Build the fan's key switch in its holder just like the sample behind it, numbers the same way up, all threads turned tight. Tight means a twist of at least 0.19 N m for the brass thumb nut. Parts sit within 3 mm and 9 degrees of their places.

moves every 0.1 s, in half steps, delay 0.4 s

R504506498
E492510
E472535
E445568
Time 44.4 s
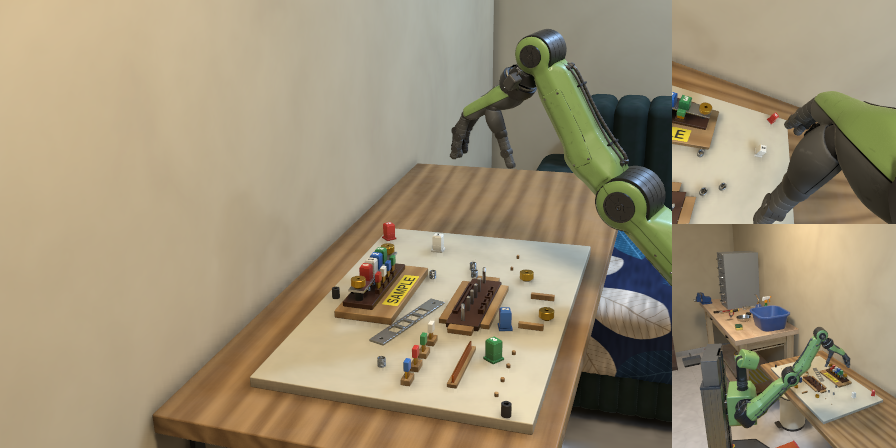C520 R561609632500600500428500569096t515488623i521606624m504606625r487607622e616620594

E422597
E410611
E415606
E434582
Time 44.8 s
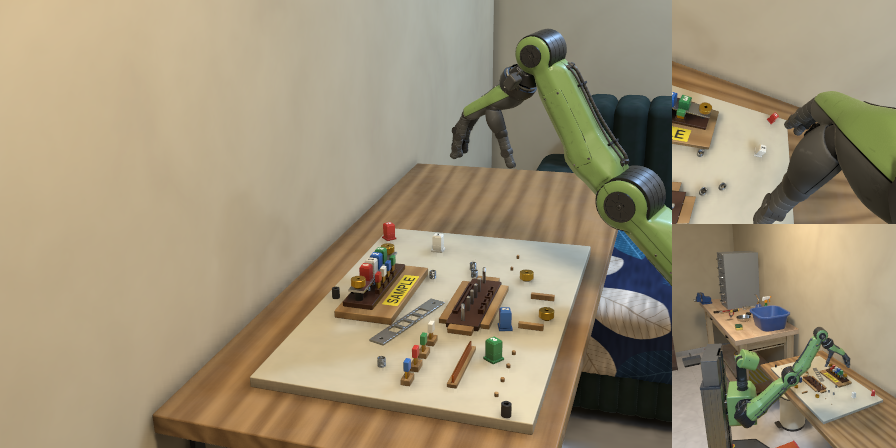C520 R561609632500600500428500569096t515488623i521606624m504606625r487607622e616620594

hold
hold
hold
hold
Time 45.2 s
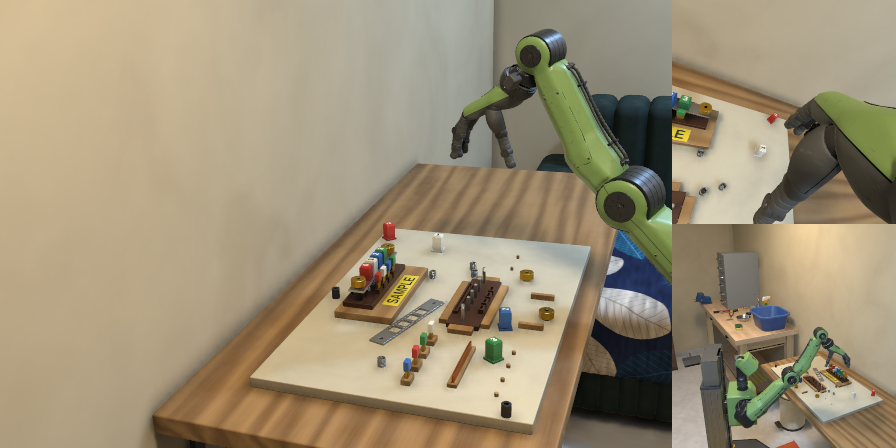C520 R561609632500600500428500569096t515488623i521606624m504606625r487607622e616620594

hold
hold
hold
R502508497
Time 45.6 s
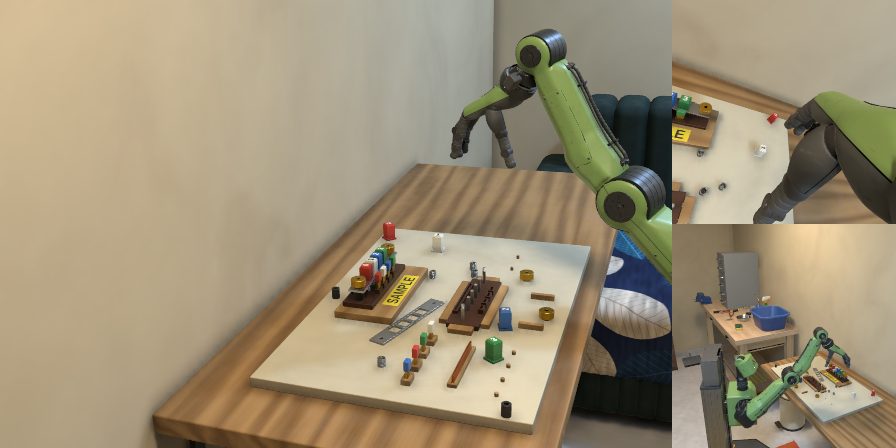C520 R561609632500600500428500569096t515488623i521606624m504606625r487607622e616620594

Re499500502
R501506498e496498502
Re500494500
hold
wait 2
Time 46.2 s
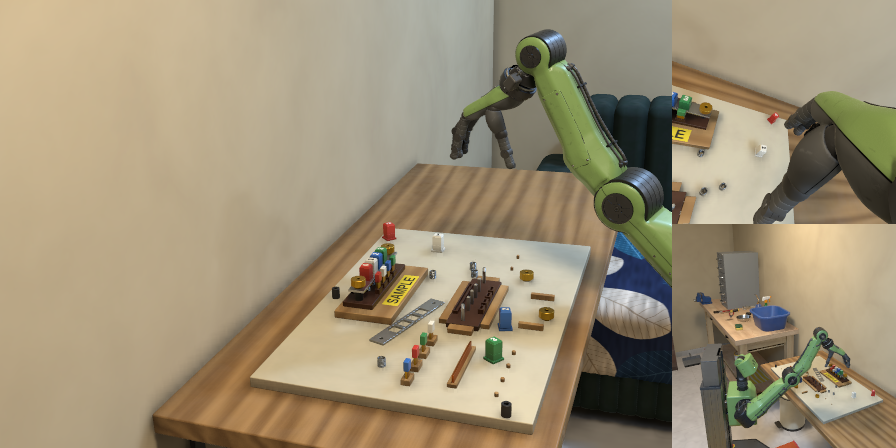C520 R561609632500600500427500569096t515488623i521606624m504606625r487607622e616621594

R502500497e505488496
R502494497e505480496
R502488497e504474498
R503482499e504468498
R503474499e504462498
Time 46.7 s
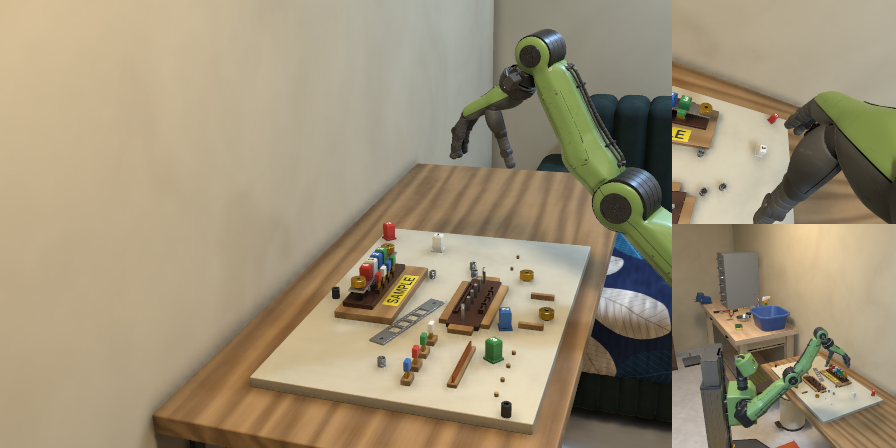C520 R561609632500600500427500569096t515488623i521606624m504606625r487607622e615621595

R501468498e504456498
R502464497e506448494
R502458497e516434484
R504454498e522424478
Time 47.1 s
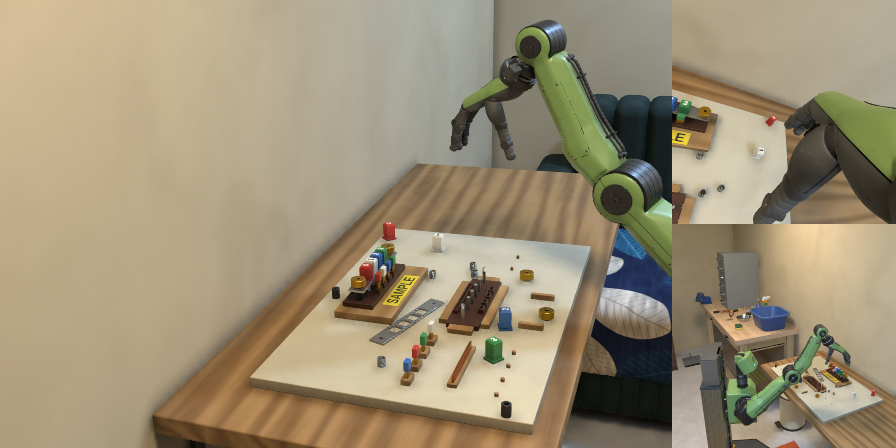C520 R561604632500600500427500569096t515488623i521606624m504606625r487607622e615617594

R504456498e515434486
R501458498e511440491
R500460500e508444491
R502462497e502452497
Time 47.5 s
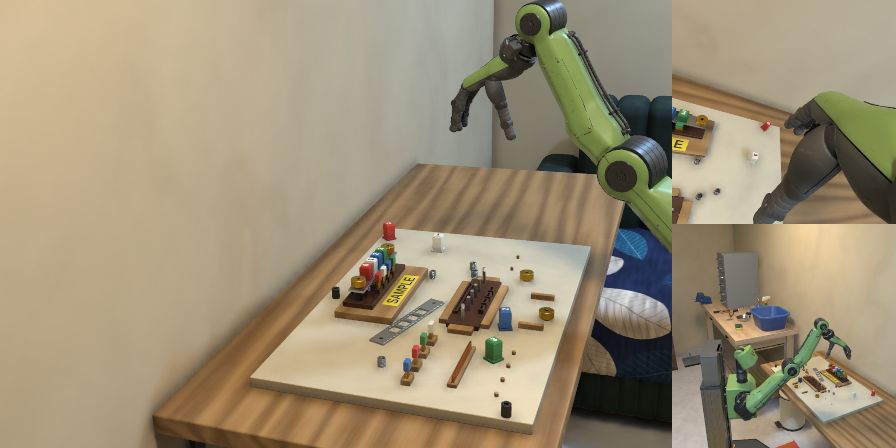C520 R561595632500600500428500569096t515488623i521606624m504606625r487607622e616607594

R505464496e500458500
R503464499e504454498
R503462499e504452498
R502462497e502452497
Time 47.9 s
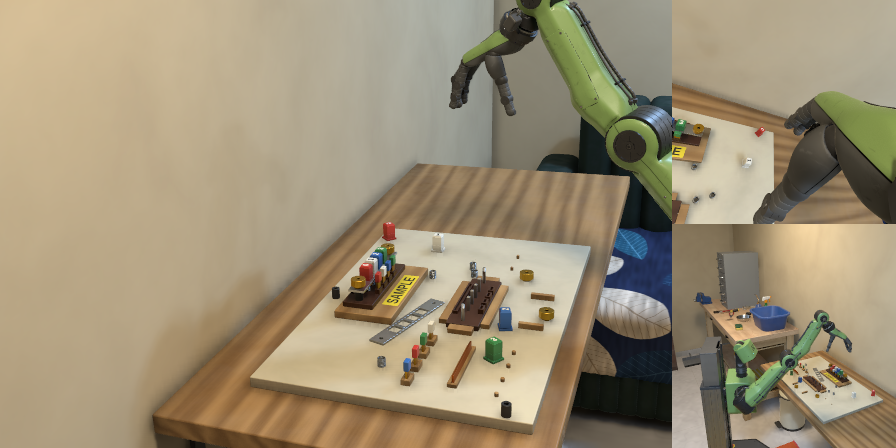C520 R561584633500600500428500569096t515488623i521606624m504606625r487607622e618594592

R502462497e505450496
R502462497e507446493
R504460498e508444491
R504462498e504452498
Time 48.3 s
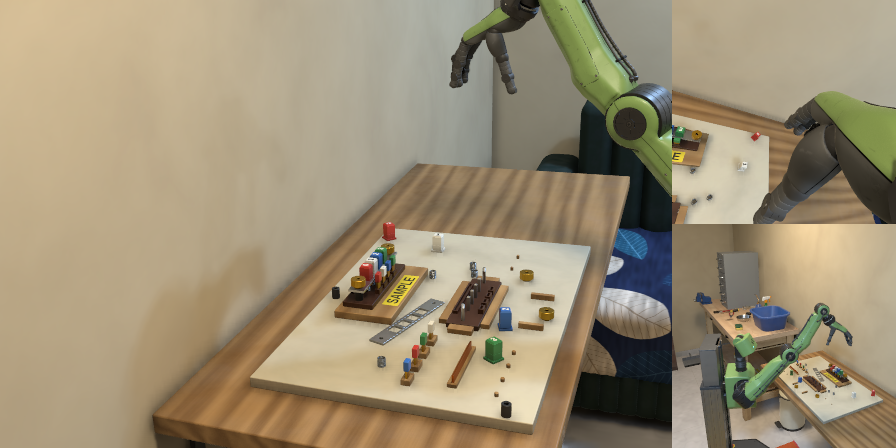C520 R561574632500600500428500569096t515488623i521606624m504606625r487607622e618585592

R504462498e505452496
R503464499e501454498
R504460498e504452498
R502460497e506448494
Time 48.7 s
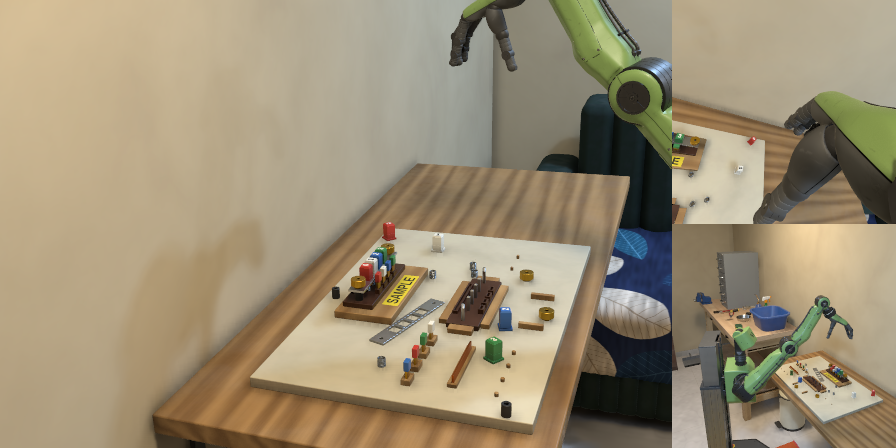C520 R561565632500600500428500569096t515488623i521606624m504606625r487607622e618575592

R502460497e507446493
R502462497e500456500
R504464498e500456500
R503462499e506450494
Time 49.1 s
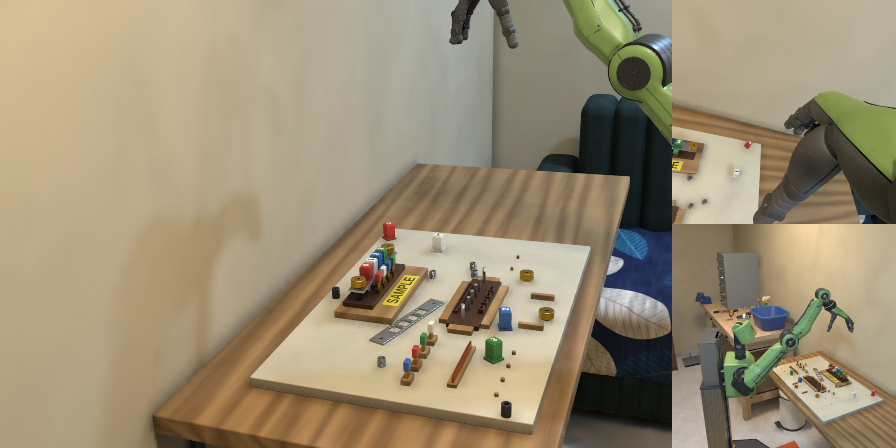C520 R561555633500600500428500569096t515488623i521606624m504606625r487607622e618566592

R504462498e506448494
R503460495e505450496
R502462497e501454498
R501462498e505450496
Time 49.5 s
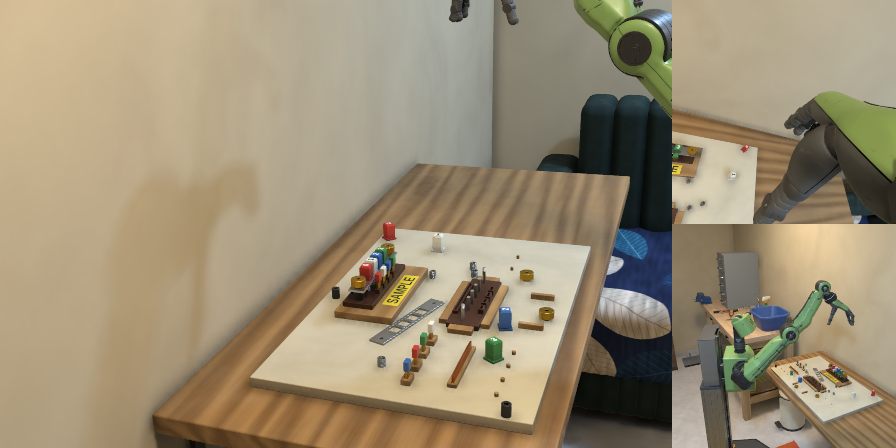C520 R561545633500600500428500569096t515488623i521606624m504606625r487607622e617556592

R503462499e507446493
R504460498e507446493
R505460496e504452498
R502460497e505450496
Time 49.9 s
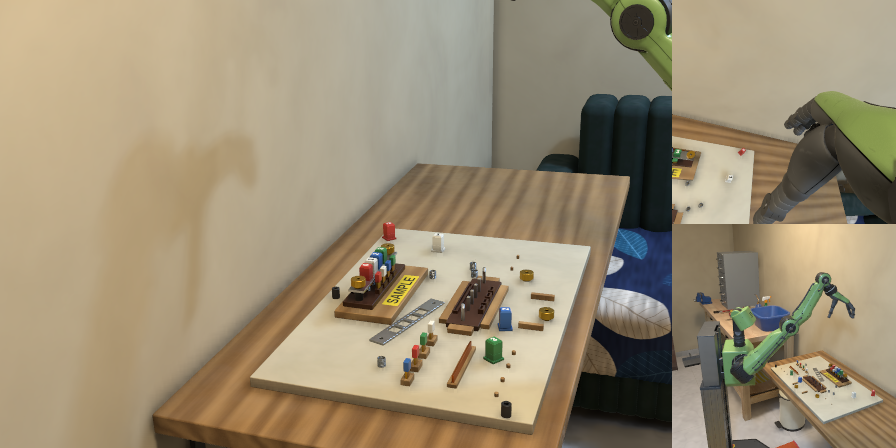C520 R561535632500600500428500569096t515488623i521606624m504606625r487607622e617546592

R501464498e502452497
R504462498e502452497
R504462498e503454499
R504464498e498460503
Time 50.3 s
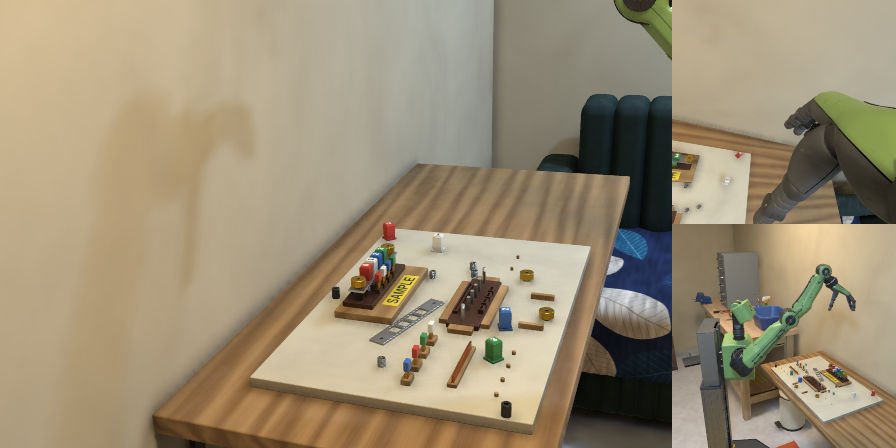C520 R561525632500600500428500569096t515488623i521606624m504606625r487607622e618536592

R502472497e491472510
R502478497e488480511
R501484498e495478504
R504490498e504476498
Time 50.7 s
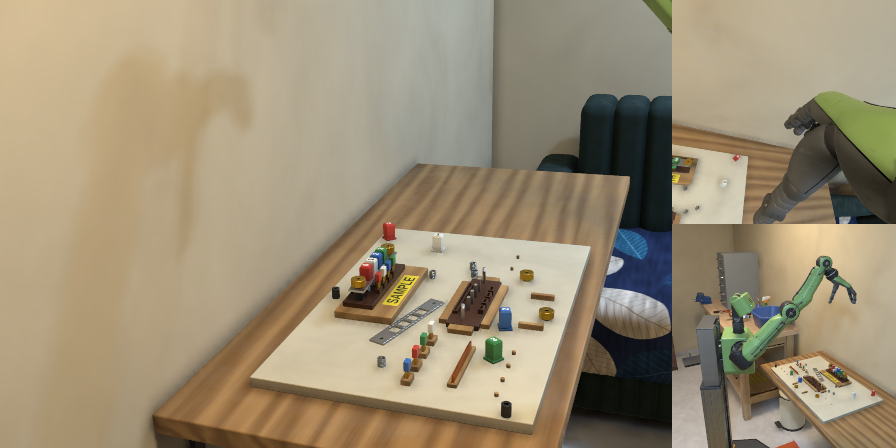C520 R561516632500600500428500569096t515488623i521606624m504606625r487607622e617526592

R504496498e506480494
hold
hold
hold
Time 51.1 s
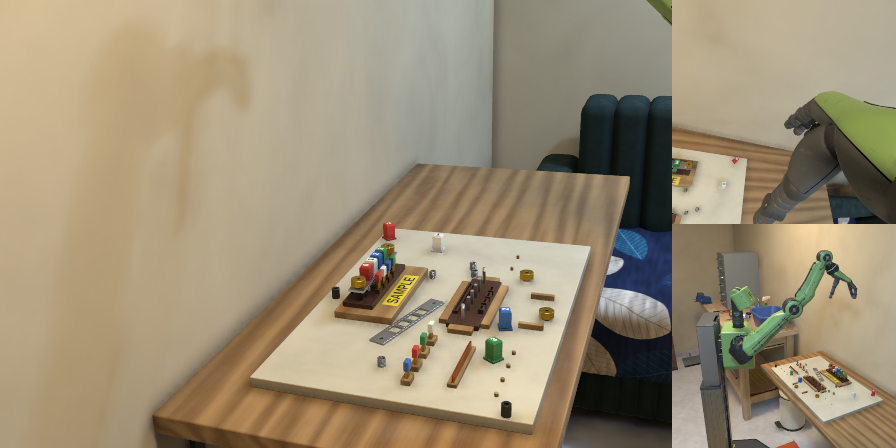C520 R561510633500600500427500569096t515488623i521606624m504606625r487607622e615523595

hold
hold
hold
Ri499500500m500490500r500497501
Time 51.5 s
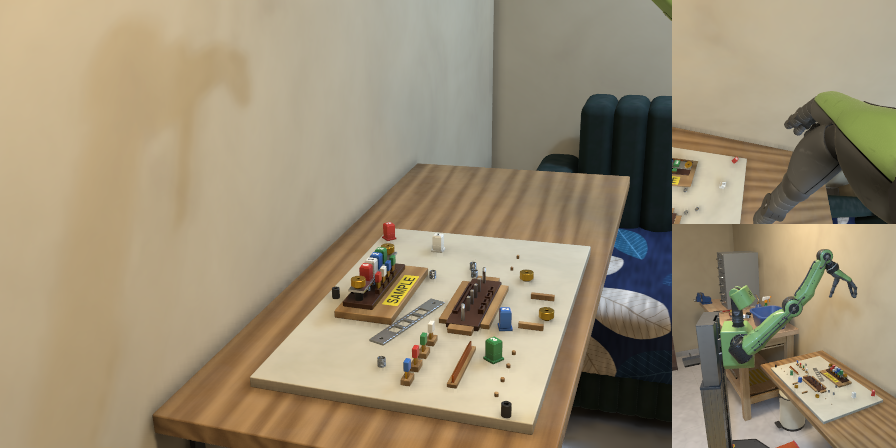C520 R561509633500600500427500569096t515488623i521606624m504606625r487607622e615521595

Ri497500500m500466493r500476499
Ri495500500m501445471r501442481
Ri495500500m502451457r502440455
Rm501473461r503462449
Rm501492479
R502506497m501498493r501499488
